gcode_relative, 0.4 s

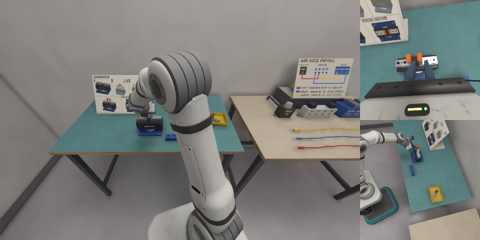R 655 127 185, 63 -19 -75, -30 -95 -1, 22. Base. Head -17 41. Camera 4 126 669, 72 -21 -66, -29 -96 0

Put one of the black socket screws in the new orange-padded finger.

G91 G1 X-1.3 Y-0.5 Z0.5 A27.7 B0.5 C-33.2 S21.6
